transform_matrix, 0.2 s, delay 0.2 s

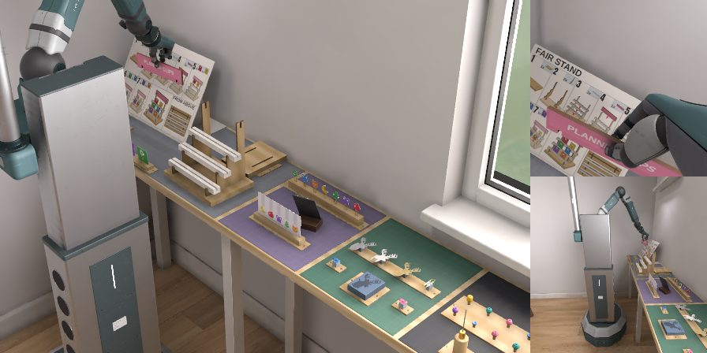R 297 -519 1102, 29 0 -96, 1 -100 0, 0, tips 15 37 124, 16 53 126, 7 45 63. Base. Camera -1777 878 2245, 63 -56 -54, -67 -74 -1
matrix: 0.956 0.006 0.294 0.297 0.007 -1.000 -0.002 -0.519 0.294 0.003 -0.956 1.102; gripper: 0.000; thumb: 0.015 0.037 0.124; index: 0.016 0.053 0.126; middle: 0.007 0.045 0.063
base: 0.000 0.000 0.000

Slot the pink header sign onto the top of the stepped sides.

matrix: 0.955 0.008 0.296 0.296 0.008 -1.000 0.000 -0.519 0.296 0.003 -0.955 1.102; thumb: 0.016 0.044 0.122; index: 0.018 0.045 0.123
base: -0.121 0.000 0.003
